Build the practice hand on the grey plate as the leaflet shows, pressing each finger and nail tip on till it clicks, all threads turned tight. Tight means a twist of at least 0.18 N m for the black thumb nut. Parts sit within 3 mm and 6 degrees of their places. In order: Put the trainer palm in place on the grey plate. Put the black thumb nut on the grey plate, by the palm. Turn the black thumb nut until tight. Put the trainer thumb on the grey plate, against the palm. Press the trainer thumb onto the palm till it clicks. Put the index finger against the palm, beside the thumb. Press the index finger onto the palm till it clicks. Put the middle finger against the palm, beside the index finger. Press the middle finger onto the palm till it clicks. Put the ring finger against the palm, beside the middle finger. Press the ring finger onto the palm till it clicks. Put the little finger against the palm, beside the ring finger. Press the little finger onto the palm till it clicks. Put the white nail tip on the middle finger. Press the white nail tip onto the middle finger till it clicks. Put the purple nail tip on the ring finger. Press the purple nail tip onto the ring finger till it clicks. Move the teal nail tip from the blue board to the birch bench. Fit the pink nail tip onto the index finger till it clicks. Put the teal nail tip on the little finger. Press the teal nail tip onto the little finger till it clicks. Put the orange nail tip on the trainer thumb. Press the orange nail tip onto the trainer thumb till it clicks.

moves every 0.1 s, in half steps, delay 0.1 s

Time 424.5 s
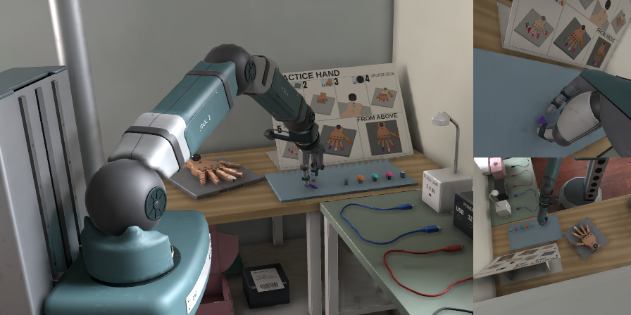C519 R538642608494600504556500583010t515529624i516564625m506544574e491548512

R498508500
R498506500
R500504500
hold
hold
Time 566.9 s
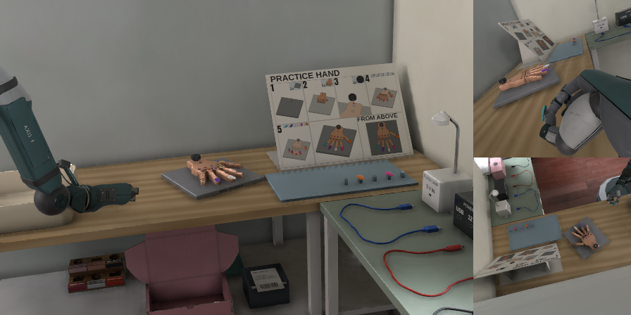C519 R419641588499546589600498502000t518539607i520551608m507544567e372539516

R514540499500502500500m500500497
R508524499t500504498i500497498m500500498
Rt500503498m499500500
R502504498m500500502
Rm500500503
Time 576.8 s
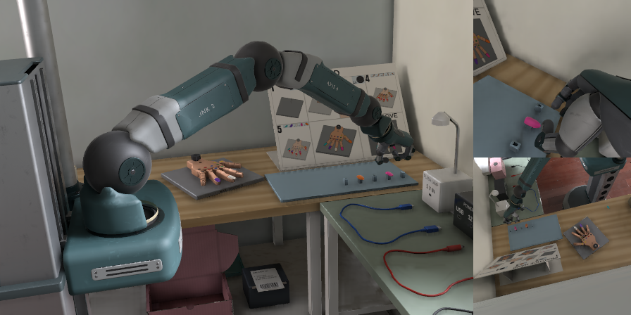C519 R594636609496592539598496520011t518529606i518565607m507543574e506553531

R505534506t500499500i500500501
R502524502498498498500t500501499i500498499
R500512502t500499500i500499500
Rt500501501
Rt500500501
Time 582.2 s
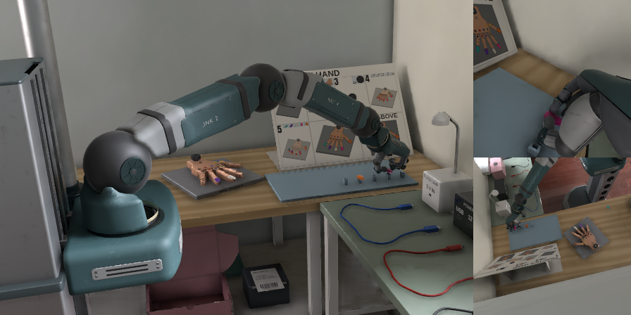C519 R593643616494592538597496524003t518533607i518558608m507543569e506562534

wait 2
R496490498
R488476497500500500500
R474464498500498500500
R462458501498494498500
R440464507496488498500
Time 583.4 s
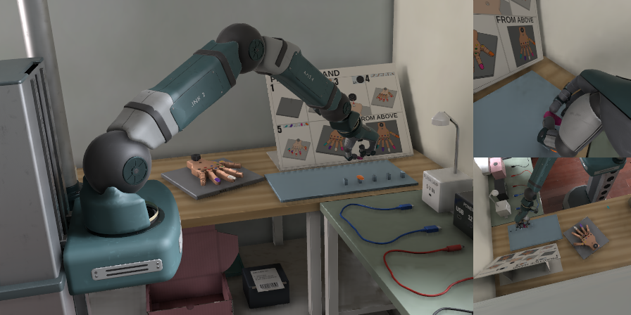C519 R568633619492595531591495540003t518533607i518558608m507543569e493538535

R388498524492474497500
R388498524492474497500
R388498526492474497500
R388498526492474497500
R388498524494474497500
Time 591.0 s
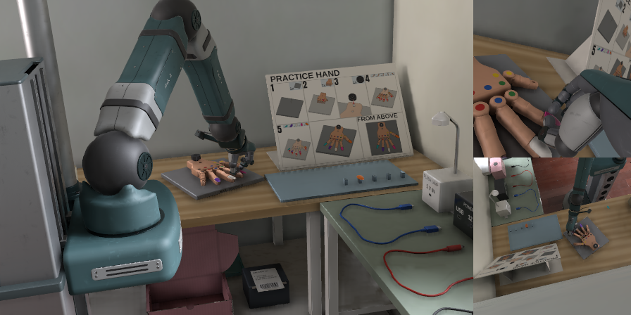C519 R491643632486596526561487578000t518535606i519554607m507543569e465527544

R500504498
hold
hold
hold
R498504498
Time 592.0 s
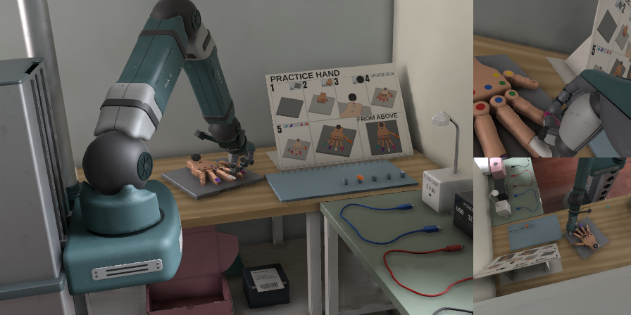C519 R491643632486595526561487578000t518535607i519555607m507543569e465527544

R498504496t500502499i500499500
R495504494t500501499i500501500m500500502
Ri500503501m499501503
Rt500499500i500503501m499501504
Rt500499500i499503501m500500502
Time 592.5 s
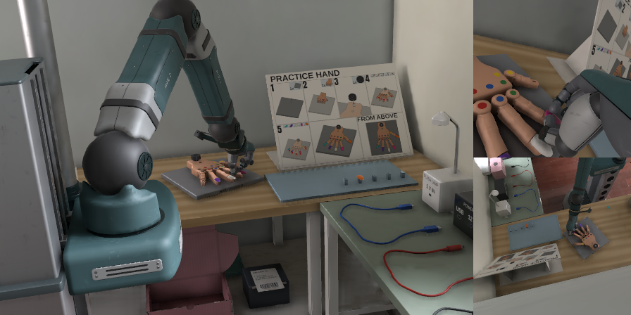C519 R491643632486595526561487579000t518536606i519557607m506544572e465527544

Ri499503501m500500502
Rm500500502
hold
hold
hold
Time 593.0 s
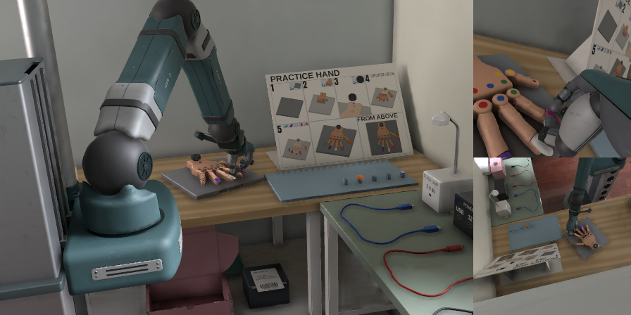C519 R491643632486596526561487579002t518535606i518560608m506544574e465527544

R498500498494498501500
R498500496488498503500
R498500496486498503500i500499501
R498500498488498503500
R498500498492498501500
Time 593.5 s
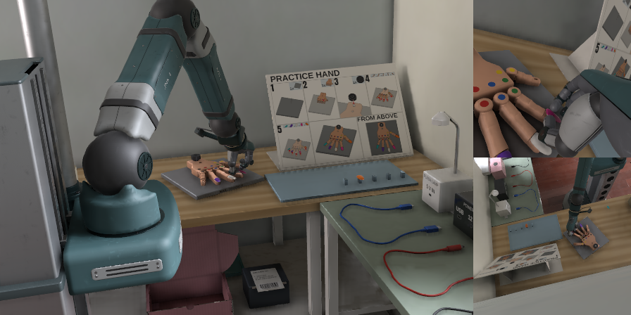C519 R490643631484597518560494580003t518535606i518561609m506544575e465526543

Ri500497500
Ri500497499
Ri500497499
Ri500497499
hold
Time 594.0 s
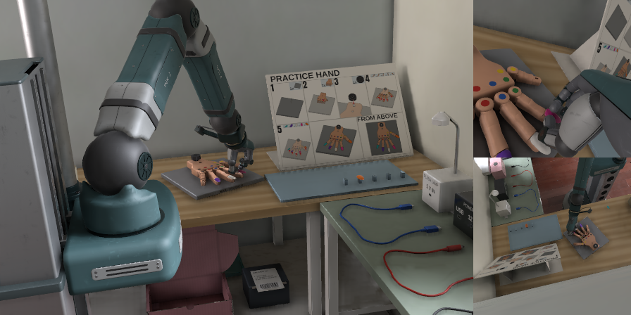C519 R490642631484597517559496581001t518535606i518558607m506544574e465526543

hold
hold
Ri500500501
Ri500501501
hold
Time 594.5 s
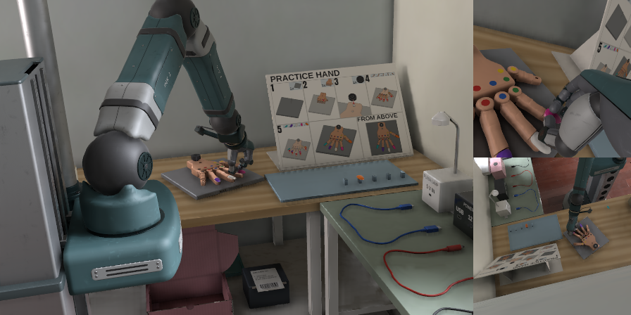C519 R490642631484597517559496581001t518535606i519557607m506544574e465526543

R500502502i499501501
Ri499501501
hold
Ri499502501
R500502500
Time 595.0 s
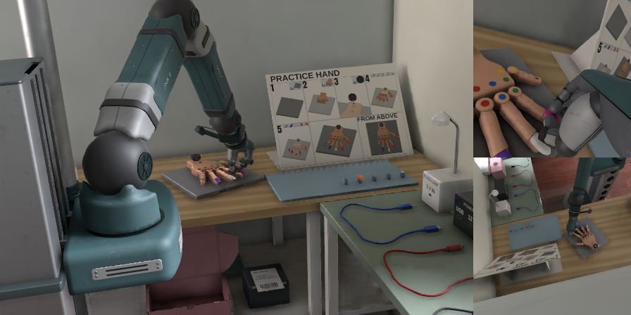C519 R490642631484597517559496581001t518535606i518558607m506544574e465526543

hold
Ri499502501
hold
R500502500
hold
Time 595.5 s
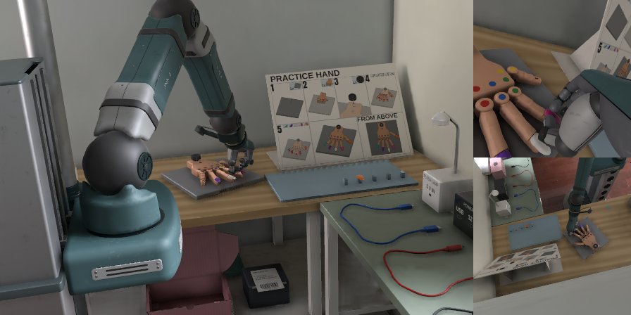C519 R490643631484597517559496581002t518535606i518560608m506544575e465526543

hold
Ri500500501
Ri500499501
hold
Ri500498500
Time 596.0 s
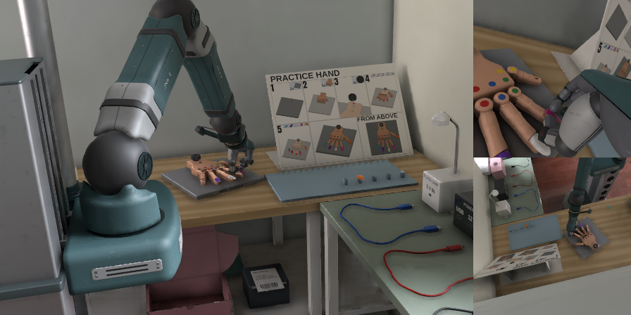C519 R490642631484597517559496581002t518535606i518560609m506544575e465526543

hold
R498502498
R498502496i500498499
hold
Ri500498499
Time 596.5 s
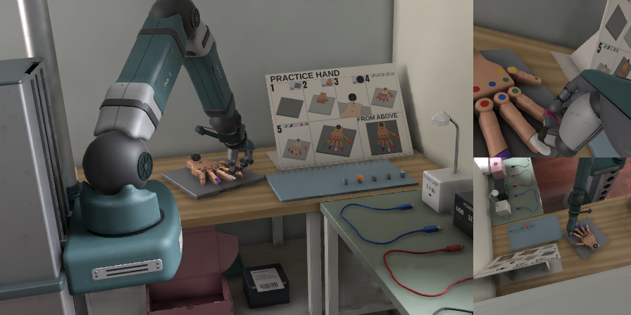C519 R490642631484597517559496581002t518535606i518559608m506544575e465526543

hold
hold
hold
hold
R498504500
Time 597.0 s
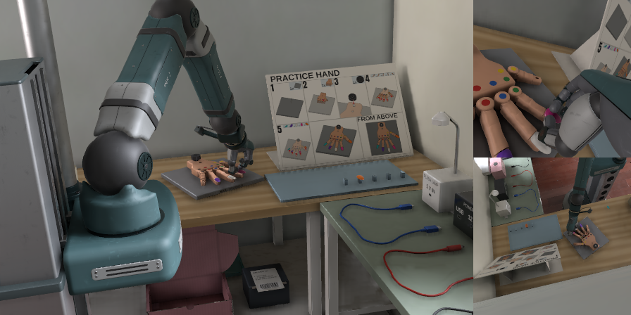C519 R490643631484597517559496581001t518535606i518558607m506544574e465526543

Ri500500501
R500506500
Ri499501502
hold
hold
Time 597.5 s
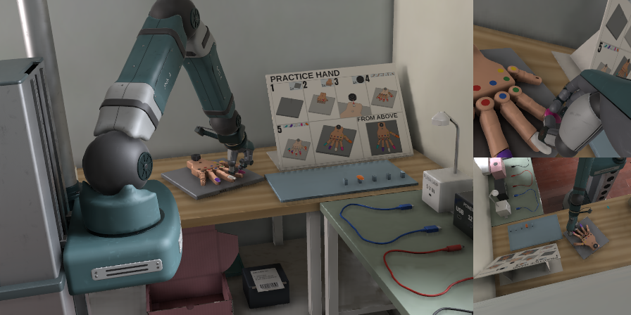C519 R490643631484597517559495581001t518535606i518558607m506544574e465526544

hold
R498506498i499502502
R498508498
hold
R500510498i499502503
hold
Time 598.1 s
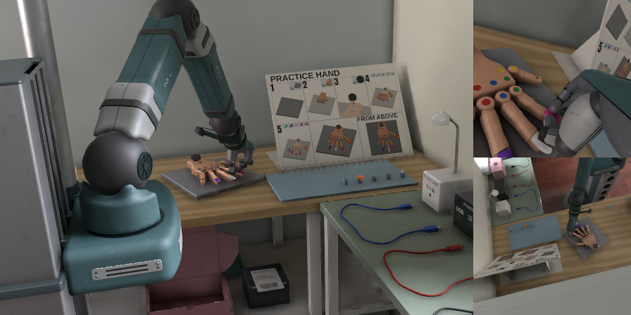C519 R490643631484597517559495581001t518535606i518558607m506544574e465526544

hold
Ri499503503
hold
hold
R500510500
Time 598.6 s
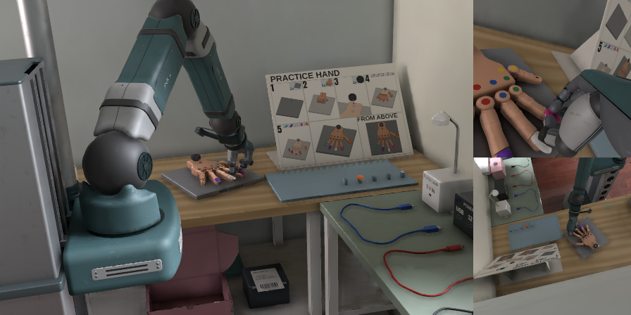C519 R490643631484597517559495581001t518535606i518558607m506544574e465526544

R500512500
R498514498i499503504
R498514498
hold
Ri499504504
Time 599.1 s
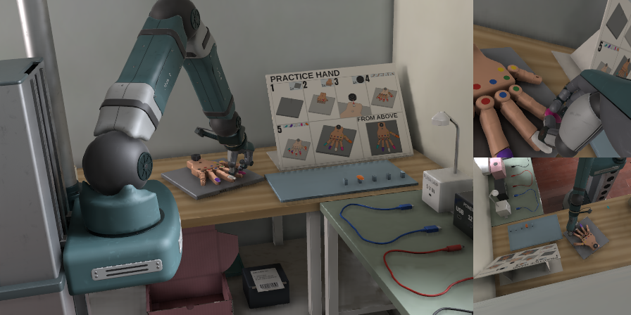C519 R490644631484597517559495581001t518535606i518559608m506544574e465527544

hold
hold
R500502500
R500494500
R504486498i498503503
R509482493
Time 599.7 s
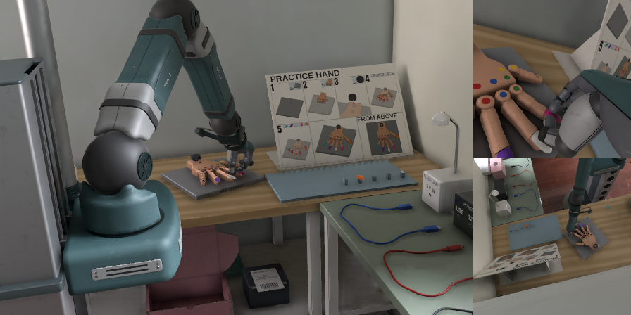C519 R490643631484597517559496581002t518535606i518561610m506544575e465526543

R517480488500502498500i500499498
R525482486i501497497
R519488490498500498500
hold
R502498498500500500500
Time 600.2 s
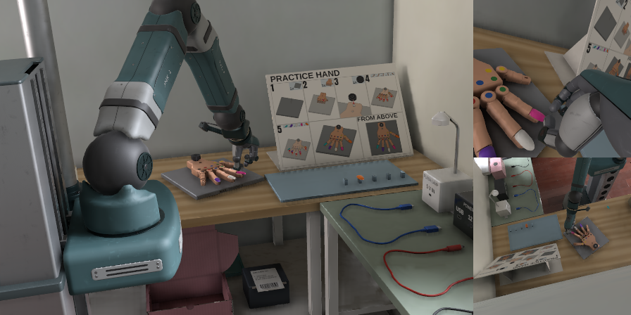C519 R494639628486598516560496580002t518535606i518559608m506544575e466523541

R500500498
hold
R500500500t500494500i499506499
R502498498t498483501i497518499
R503496494500502500500t497479508i497522507
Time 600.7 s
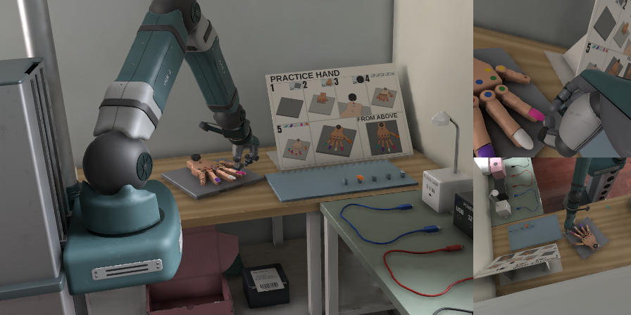C519 R494639628486598516560495580006t518532606i518562608m506544575e466523540

R503494490500504502500i498517507
R505492486502506504500t498490505
R506492479502508504500
R508492473502510504500
R510494471502510504500t500499500
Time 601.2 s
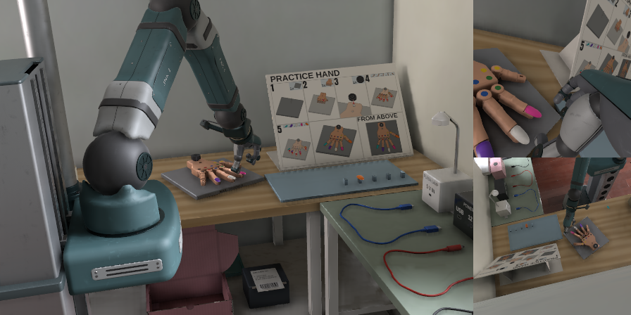C519 R495637624484597518564496577037t515511614i515583615m506544575e466520538

R510496471503510506500
R510502473503510506500
R510504473503510506500
R508506477500508504500
R508506481500506504500
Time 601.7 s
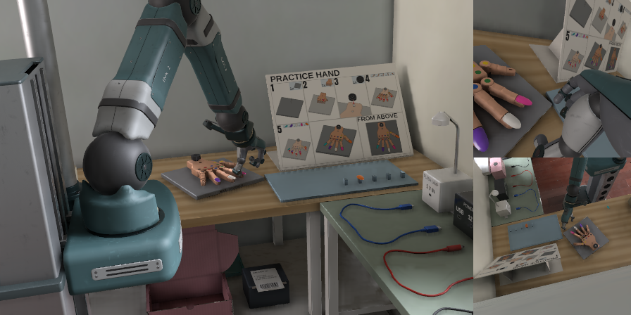C519 R498637618482596522571497571038t515510614i515583615m506544575e467518535

R505506486500504502500
R503504490502504502500
hold
hold
hold
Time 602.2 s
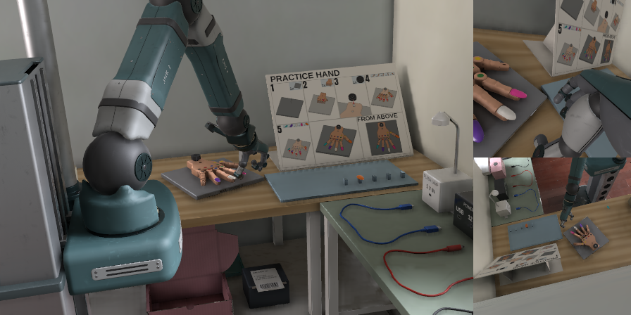C519 R498638615481595523573498568038t515510614i515583615m506544575e467518534

R503512508
R505526516502502502500
R503536516
R499538508
R498532502
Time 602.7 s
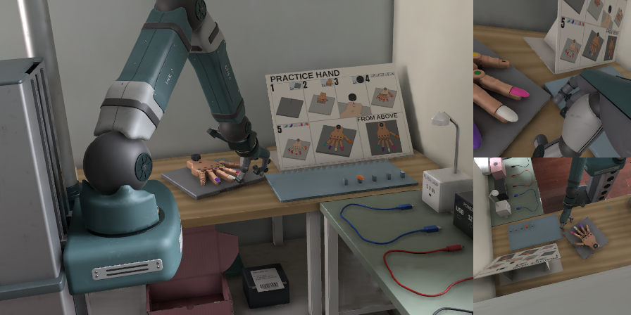C519 R499644618480595524574498568038t515510614i515583615m506544575e469523539

R498524502
R496516504
R495508506502500502500
hold
hold
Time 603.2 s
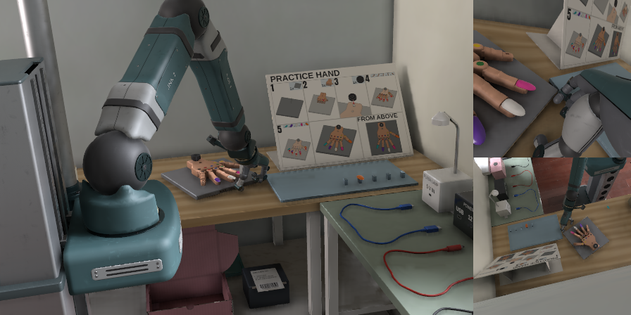C519 R498648619480595525574498568038t515510614i515583615m506544575e470526541

R500500500500500500500
hold
R500500502
R499500510498496498500
R498500518496492496500
R498498522495490494500
R496498528495488494500i501503501
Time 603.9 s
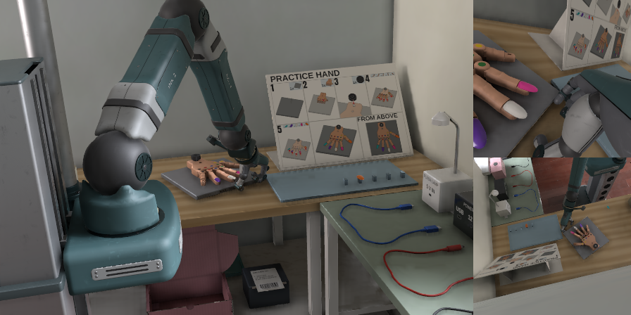C519 R498648620481595522572498570037t515510614i515580614m506544575e470527542

R495498537493486493500
R491498539493484491500i501507501
R490500541493482491500i501507501
R488500543493480491500i501508501
R484500546493478489500i501508501
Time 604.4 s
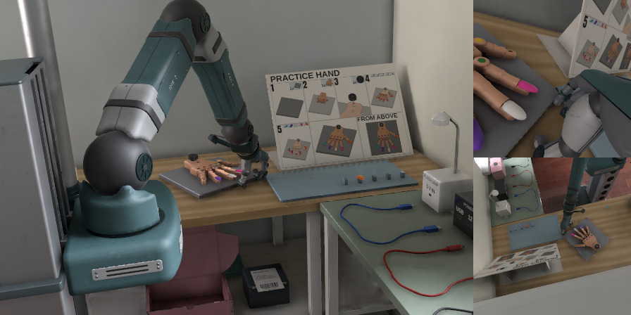C519 R499648626484598515564498577036t515510614i515580614m506544575e470529544

R484500548493478489500i501508501
R480500548493478489500i502508501
R478498548493476489500i502508501
R478500546493476489500
R478500544493478489500
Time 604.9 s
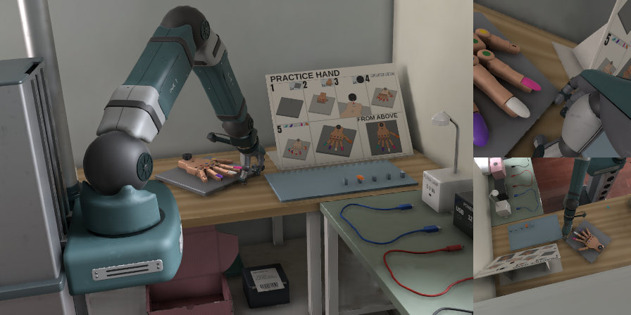C519 R499648634491599507551498586038t515510614i514584615m506544575e469534548

R476500542495478488500i503506501
R473500540495478488500
R471500539495478490500i503505501
R473502538495480490500i504504500
R473502534495480490500i504503500
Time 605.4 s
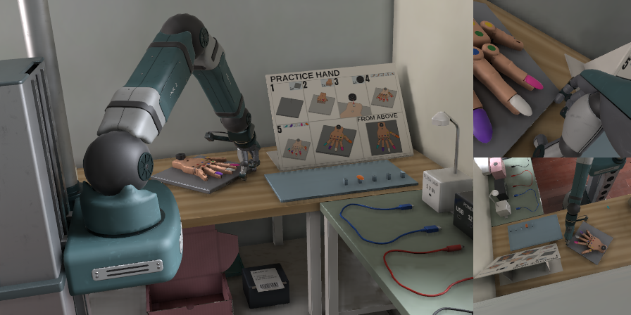C519 R497648641498600503538498593039t515510614i514585616m506544575e467538551

R473502530497482490500
R472502529497484492500i504503501
R472502525497486494500i505502501
R475502518497488494500
R479502512498492496500
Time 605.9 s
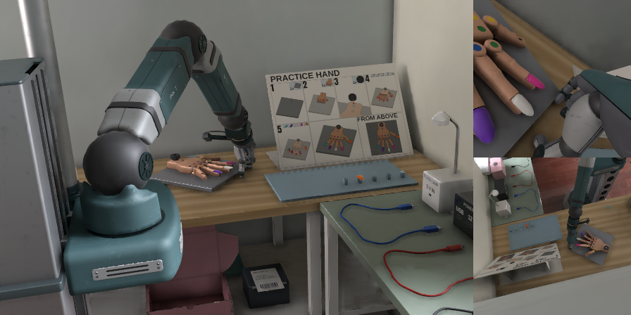C519 R495648646503600501529498596039t515510614i514585615m506544575e466540553

Ri505501500
hold
R483502508498494498500i506500500
R477502512498492498500
R473502516498490496500
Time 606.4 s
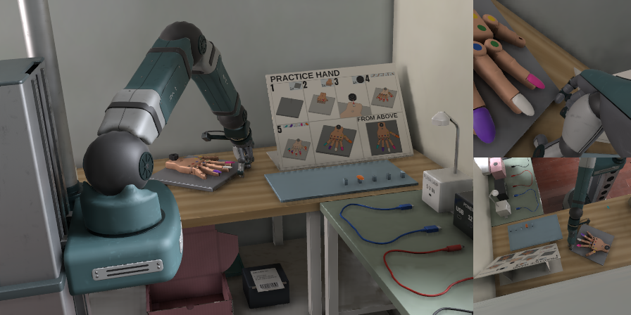C519 R495648647504600501528498596039t515510614i514585615m506544575e466541553

R470502519498490496500i506500501
R469502517498490496500i506499501
R471502513
hold
R479502508i506498500
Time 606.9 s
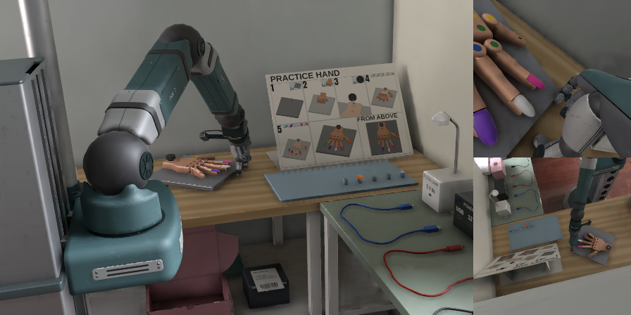C519 R493648650505600501525498597039t515510614i515585615m506544575e465542554

Ri506497500
hold
hold
R492502497498494496500i505497500
R503496492
R509480489498496496500i504496500
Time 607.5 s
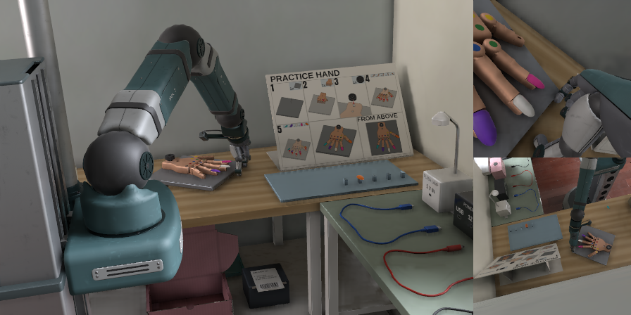C519 R493648649506600500524498597039t515510614i517585615m506544575e465541554

R511460491500496496500i503497500
R515438487500498496500i499499500
R517430484i497501500
R511450489i496502500
R504480496i496502500
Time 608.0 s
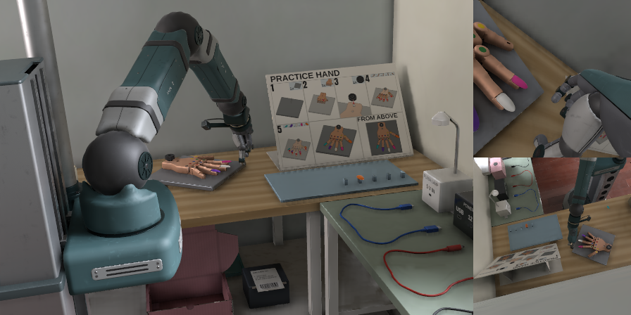C519 R496636646509600500523498597037t515510614i518582615m506544575e465533549

hold
hold
R509498491502506502500t501504496i501494493
R518498480505514506500t502512493i502488493
R529496469509522509500i502489494
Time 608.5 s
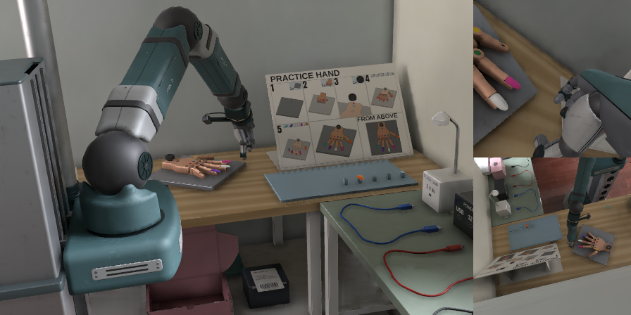C519 R498634645507600501525498597033t515513612i516579611m506544575e466532547

R539494460511528513500t501509496i501491498
R548490452515534515500t501509499
R552490447516538517500t501508499i500495500
R553492445517538517500t501504500i500498500
R555494445517538517500t500499498i501493498m500500499
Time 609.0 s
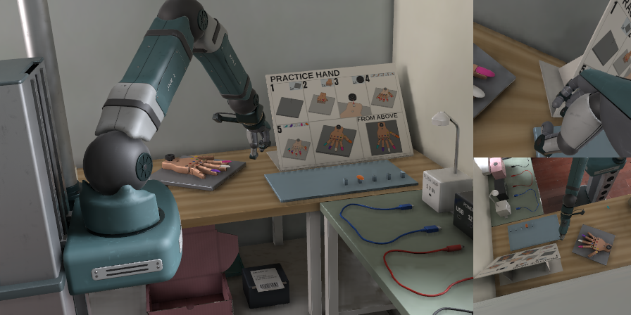C519 R508633635496599512552492585012t517528607i517567608m506544575e470525540

R555498443517538517500t500498500i500497500m500499500
R555500443519538516500t500501500m500499500
R553506443519538516500t500502500i500497500m501500500
R555510443519536514500t501511496i502489495m500500497
R555514443519536514500t500501500i500501500m500501500
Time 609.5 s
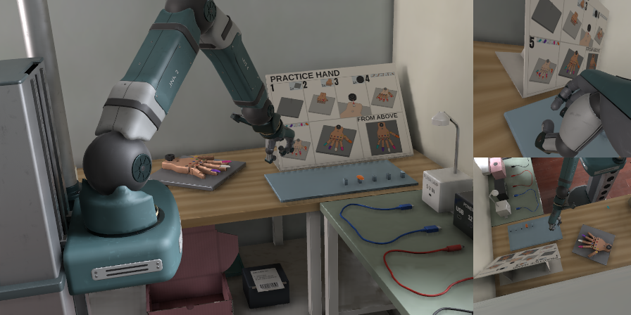C519 R521632622489594531578489561008t517529606i518562607m507543574e476522534

R555518443521536516500
R555522443523536516500
R553522443523536514500t500498501m500500501
R550520448521532512500
R542516454517526511500
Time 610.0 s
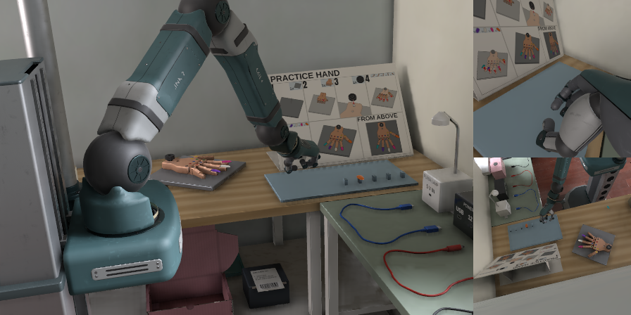C519 R534637608491585552595491531009t517530606i518564607m506544574e483524531

R531514465513520509500
R522508478508514505500
R513504489
R506500495502502500500
R502500498
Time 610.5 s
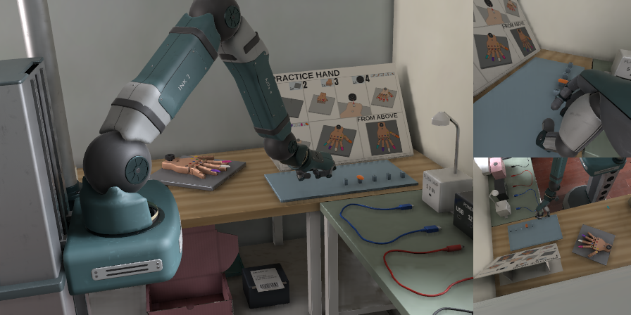C519 R541639603493579560598495518009t517530606i518564607m506544574e486525530

hold
hold
B496500500
B488500500
B478500500
